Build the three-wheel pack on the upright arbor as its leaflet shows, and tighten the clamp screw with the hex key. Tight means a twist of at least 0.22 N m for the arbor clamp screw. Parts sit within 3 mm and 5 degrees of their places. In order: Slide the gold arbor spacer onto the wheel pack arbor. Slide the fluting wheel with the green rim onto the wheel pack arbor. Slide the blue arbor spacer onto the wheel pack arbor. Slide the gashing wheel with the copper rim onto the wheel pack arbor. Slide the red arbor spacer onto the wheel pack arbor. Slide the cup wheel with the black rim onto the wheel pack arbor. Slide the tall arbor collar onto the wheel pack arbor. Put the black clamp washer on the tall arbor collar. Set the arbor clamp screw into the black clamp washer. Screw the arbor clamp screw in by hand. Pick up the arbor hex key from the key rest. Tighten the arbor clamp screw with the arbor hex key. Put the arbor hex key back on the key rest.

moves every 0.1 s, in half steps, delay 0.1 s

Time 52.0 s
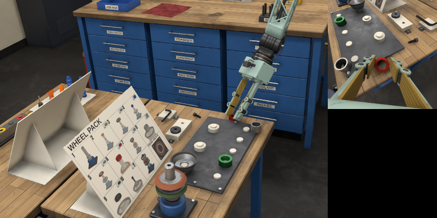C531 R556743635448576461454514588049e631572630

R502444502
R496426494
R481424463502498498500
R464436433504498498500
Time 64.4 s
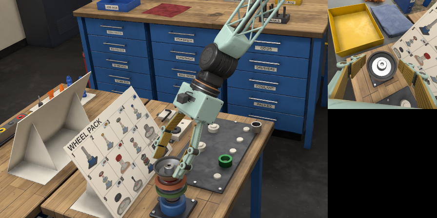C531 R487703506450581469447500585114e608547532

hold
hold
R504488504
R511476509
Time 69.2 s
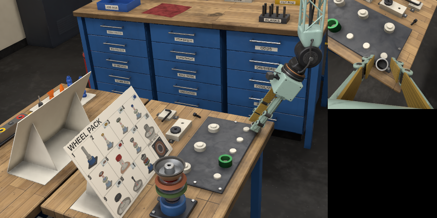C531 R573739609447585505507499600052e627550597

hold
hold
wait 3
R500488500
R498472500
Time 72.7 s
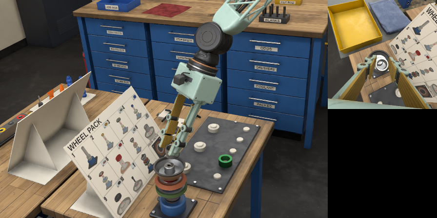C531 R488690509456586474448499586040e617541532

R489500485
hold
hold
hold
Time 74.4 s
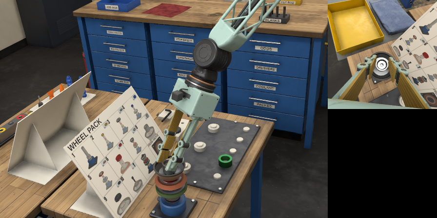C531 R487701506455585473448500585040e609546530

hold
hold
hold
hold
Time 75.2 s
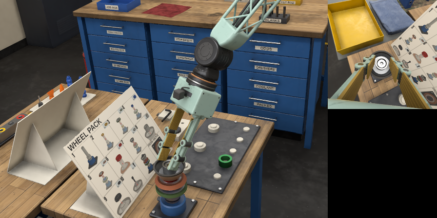C531 R488698507455585473448499585050e610545530

R513482587498508500500
R507504606498510500500
R502520614498512500500
R502520614500514502500
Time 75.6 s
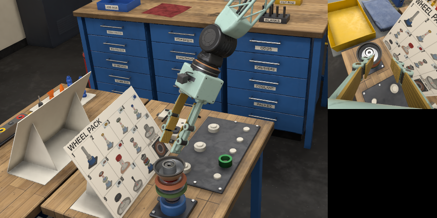C531 R490695523452584475452500588059e615542538

R501518612500516502500
R501520612500516502500
R504520614502516504500
R504520614502518504500
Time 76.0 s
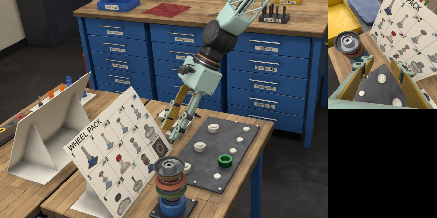C531 R491700549448583478462500593059e614544550

R503520612502518504500
R501520612500518502500
R501518612500518502500
R501518612502518504500
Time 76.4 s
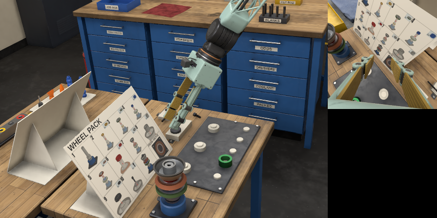C531 R492704572444582484473501596059e614546561

R501522612502516504500
R501528610502516504500
R501538606500516502500
R502548600500514502500
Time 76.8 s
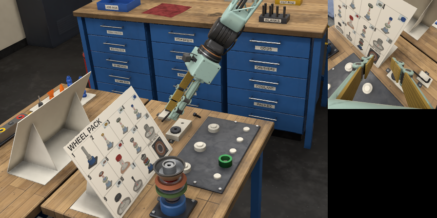C531 R492709596441580490484500599059e612550572

R499562582502512502500
R499566562502510504500
R499552538
R500534524
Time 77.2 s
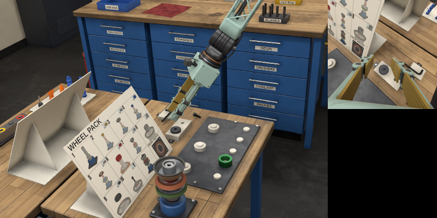C531 R493721611440580493491501600059e608559584

R499514510
R498506502502502500500
hold
R500498498
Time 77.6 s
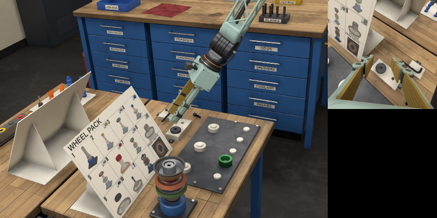C531 R493724613439579495492500600059e605562586

hold
hold
R500514500
R500528502
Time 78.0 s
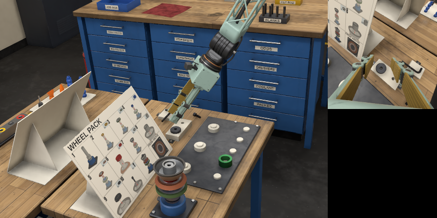C531 R493724613439579495492500600059e605562586

R500548502500502500500
R500554502
R500550500
R498536502
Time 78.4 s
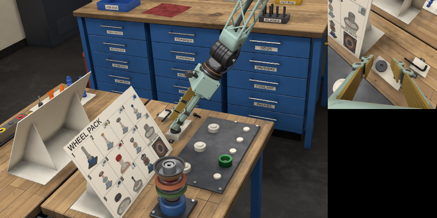C531 R493733614439579495493500600059e601567588

R500518500
R500512500
hold
hold
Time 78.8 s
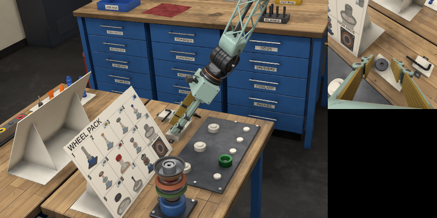C531 R493738614439579495493500600059e599570589

hold
R500498500500500500473
hold
hold
hold
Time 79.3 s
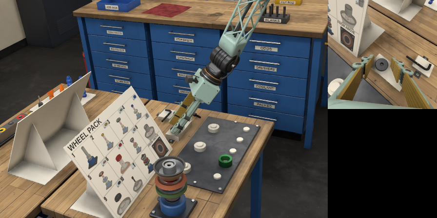C531 R493738614439579495493500600058e599570589

hold
hold
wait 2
R500494500
R500484500
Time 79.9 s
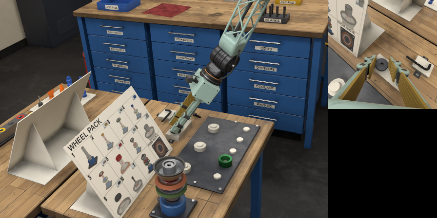C531 R493738614439579496493500600042e599570589

R500466500
R502450498500498500500
R500430482500494500500
R499418460500492500500
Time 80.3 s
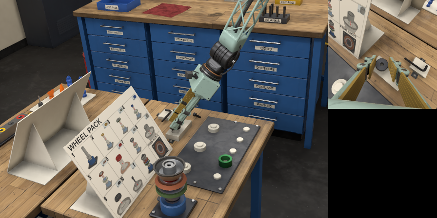C531 R493732614439579495492500600042e602566588

R498430428500490498500
R496448404500488498500
R493458392500486500500
R497458390500486500500
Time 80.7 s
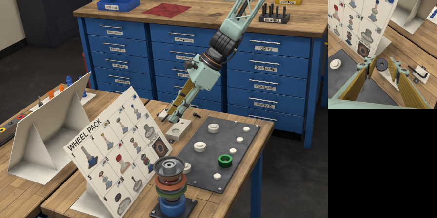C531 R492718601440579492486499599042e608556578

R497456392498484500500
R495458392498484498500
R495458392496482498500
R495458390498482500500
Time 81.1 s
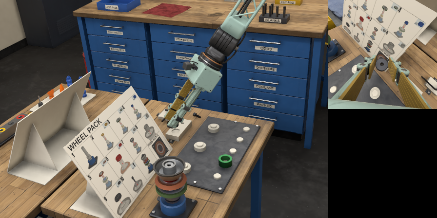C531 R491709579441580487477498597042e611550565

R495458392498482500500
R497458392498484500500
R495458394496484500500
R495458392496482500500
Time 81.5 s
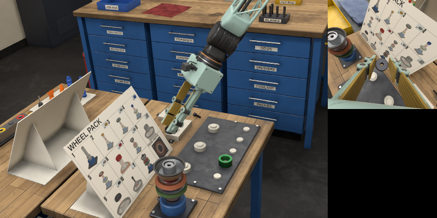C531 R490700556443580481466499594042e614544554

R495462392498482500500
R495466390498484500500
R495472388498486500500
R495480388498488500500
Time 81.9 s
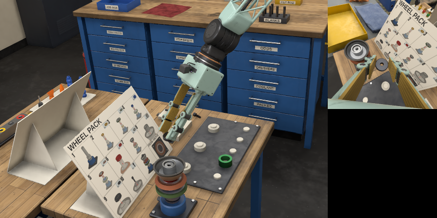C531 R489692534446580474456499590042e617541544

R495492394498488500500
R496498406498490500500
R496504432
R498502458
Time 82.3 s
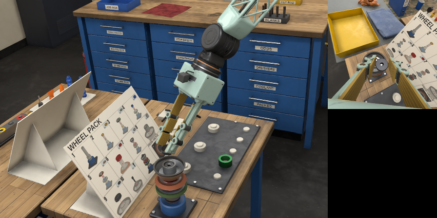C531 R488690512448580470449499586042e617541534

R500500480
hold
hold
hold
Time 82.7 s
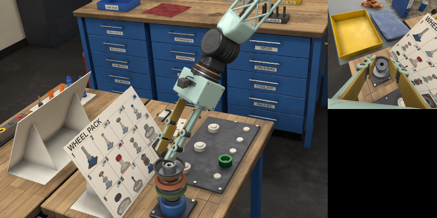C531 R487691506448580469448499586042e616541532

R500508502498498502500
R500518502
R500522502
R502520502
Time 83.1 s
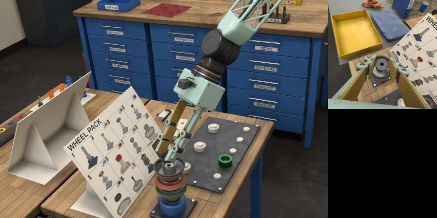C531 R487692506448579468447500585042e615542532

R502516502
R500514500500500500517
R500508498
R500504500
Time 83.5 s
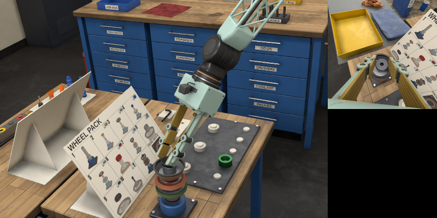C531 R488696507448579468448500585042e613544533

hold
hold
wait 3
R504488502
R511476509
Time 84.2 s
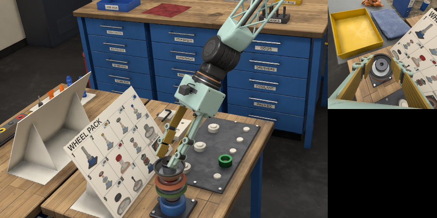C531 R488697506448579468447500585059e612544533

R519464531500494500500
R522466552502486500482
R523492580504478500500
R518518597506472498500
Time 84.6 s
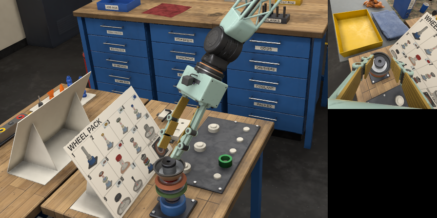C531 R491691512449579466444499583059e617540536

R513536609508468497500
R513536609508464497500
R515534605508462499500
R515534603508462499500
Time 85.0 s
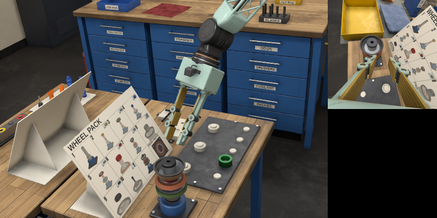C531 R494695533457581460427495568041e613544550

R512532597510464499500
R512530595510464497500
R512530589510462497500
R510532590510462499500
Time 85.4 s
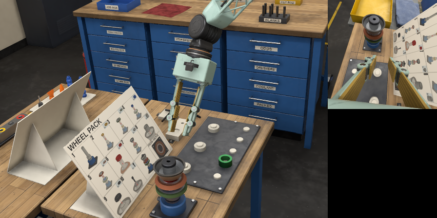C531 R497702553469584455412492546041e607552564

R509530588510464499500
R509528586510464499500
R509528584510464499500
R511528581510464499500
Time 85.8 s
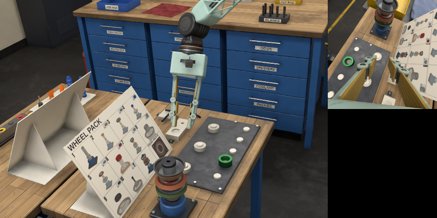C531 R500708571482587453403490520041e601561576

R511528581512464499500
R509528582512462499500
R509528582510462499500
R509530584510462499500
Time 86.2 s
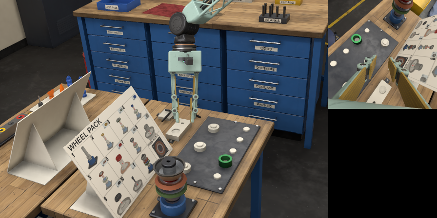C531 R503713589494590456401490493041e596571585

R509530586512464499500
R509530586512464499500
R511530587512462499500
R512532591512462499500
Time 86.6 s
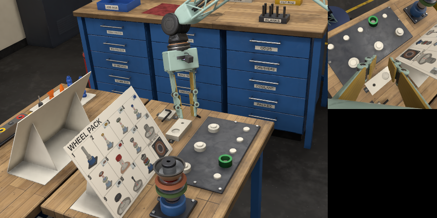C531 R505719607506592462406492466041e591582593

R512532595512464501500
R512536597512464501500
R515536601510464499500
R515536601510466499500
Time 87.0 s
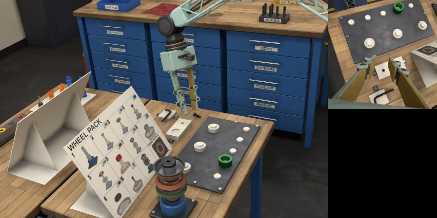C531 R508724624514594469417494445041e587592600

R514534593510472499500
R511528579510478501500
R507522558508486499500
R503514536
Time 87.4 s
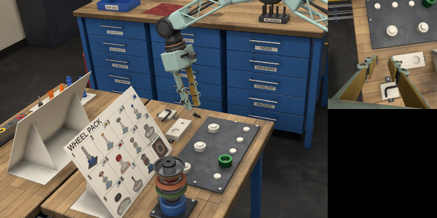C531 R511732646521595478432498427041e586603608

R499508514
hold
hold
hold
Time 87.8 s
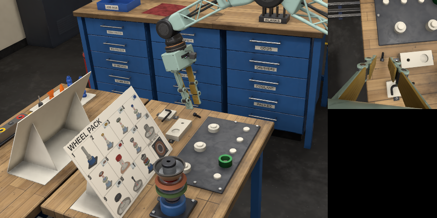C531 R512734651522595480434499425041e585606610

R498510500502500502488
R498522500
R498536500502500500500
R498542500502500500500
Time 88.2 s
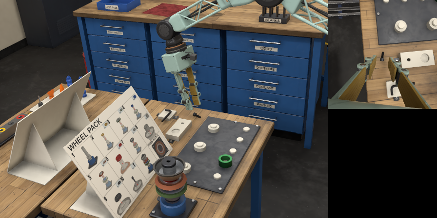C531 R512735651521596481434499425041e585606610

R498540500
R500532500
R500520500
R500508500
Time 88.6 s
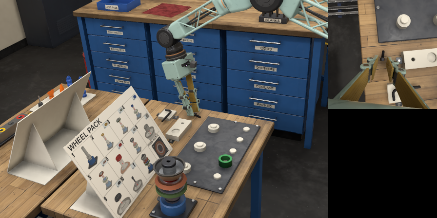C531 R512744651521596481434500425029e583610611

R500502500
hold
hold
R500500500500500500478
hold
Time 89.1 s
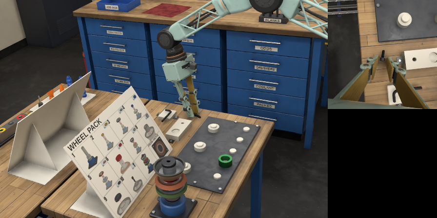C531 R512745651521596482434500425029e583610611

hold
hold
hold
hold
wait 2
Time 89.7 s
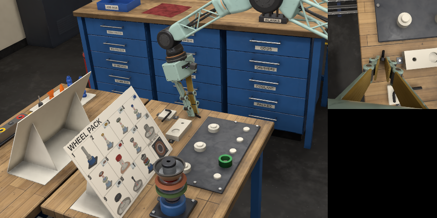C531 R512745651521596482434500425018e583610611

hold
hold
R500486500
R500470498
R499444492501496506500
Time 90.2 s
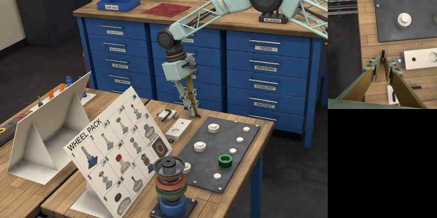C531 R512743651521596482434500425015e583610611

R498428480499490510500
R496420454498484518500
R490426427496480522500
R488440407496476524500
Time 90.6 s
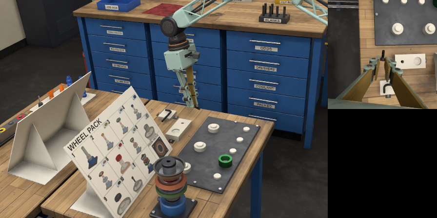C531 R511730644513598483441494420015e588596606

R488450401494474527500
R488460401492474529500
R488460407492476529500
R488462411492476529500
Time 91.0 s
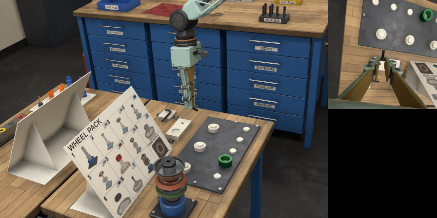C531 R508720624497598482459482410015e597575593

R489464413492474529500
R491466416492474529500
R489468419490474529500
R489468421491474531500
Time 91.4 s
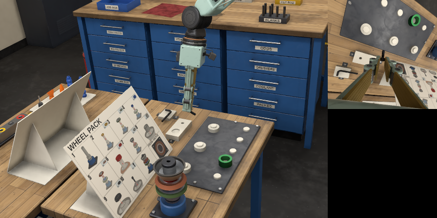C531 R506712606481596478481474405015e605561584

R489470421493472531500
R489470423493472531500
R488470425492474529500
R488470425490474529500
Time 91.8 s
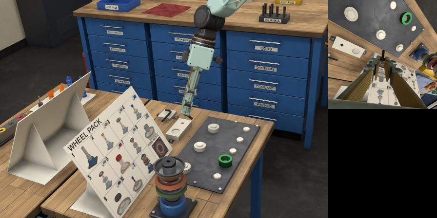C531 R504706589466589470505470405015e611553578

R487470423490472529500
R487472423493472531500
R485472421493472531500
R487470421493472531500
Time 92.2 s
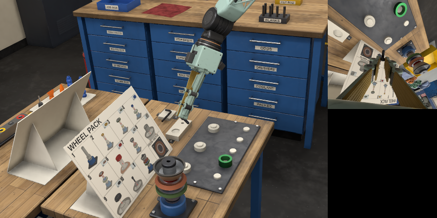C531 R501700573456580460529471409015e615549574

R485470421490472529500
R485470419491472531500
R483470417491472531500
R483468415491474531500
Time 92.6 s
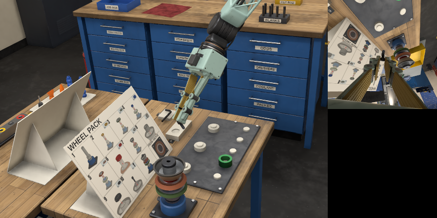C531 R499694557449569449551476418015e615548571

R482468411493472531500
R482468405493472531500
R480468401493472531500
R477476396491474531500
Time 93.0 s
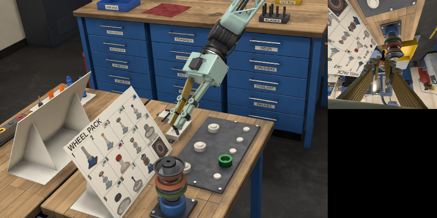C531 R495688538447557437570487429015e612549567

R477486394490474529500
R477498400492478525500
R481506413494482521500
R487506437495490512500
